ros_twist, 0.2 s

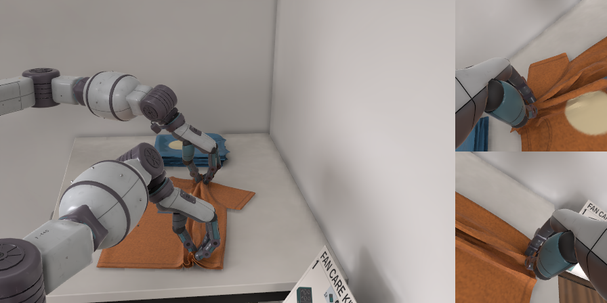R 813 -95 35, 3 0 -100, 99 -14 3, 0, tips 23 53 150, 30 71 154, 6 67 152. L 863 294 34, 2 0 -100, -99 14 -2, 0, tips 23 -53 151, 28 -74 154, 6 -70 153. Base. Camera 701 -1262 775, 14 91 -39, 99 -14 3

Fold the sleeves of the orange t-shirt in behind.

right_twist: {linear: {x: -0.016, y: 0.002, z: 0.050}, angular: {x: 0.00, y: 0.02, z: 0.00}}
right_gripper: {position: 0.000}
right_thumb: {thumb_x: 0.000, thumb_y: 0.000, thumb_z: 0.000}
right_index: {index_x: 0.000, index_y: 0.000, index_z: 0.000}
right_middle: {middle_x: 0.000, middle_y: 0.000, middle_z: 0.000}
left_twist: {linear: {x: -0.015, y: 0.002, z: 0.048}, angular: {x: 0.00, y: 0.00, z: 0.00}}
left_gripper: {position: 0.000}
left_thumb: {thumb_x: 0.000, thumb_y: 0.000, thumb_z: 0.000}
left_index: {index_x: 0.000, index_y: 0.000, index_z: 0.000}
left_middle: {middle_x: 0.000, middle_y: 0.000, middle_z: 0.000}
cmd_vel: {linear: {x: 0.000, y: 0.000}, angular: {z: 0.00}}
